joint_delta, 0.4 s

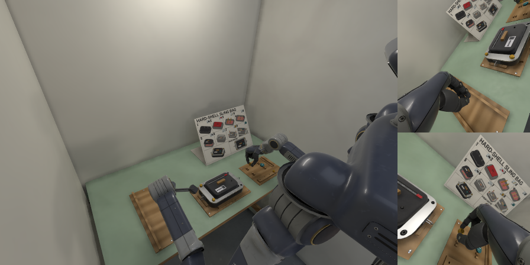R joints 35 14 -40 97 5 -71 8, 514 -202 911, 0 -1 -100, 100 0 0, 5, tips 15 32 124, 16 59 126, 7 45 64, -10 42 58, -21 41 53. L joints 74 41 -73 91 56 -69 -28, 497 300 944, 0 0 -100, -87 50 1, 0, tips 15 -42 124, 24 -50 125, 6 -50 125, -10 -41 60, -21 -40 54. Torso joints 686. Base. Camera 4 522 1623, 69 -49 -53, -57 -82 3

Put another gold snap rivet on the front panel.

R313622473367460510716496t502514496i502485495m500500499r499501499l500501499 L501500500501500499500500t500496499i499502499m500502499r500500500l500500500 B500500500
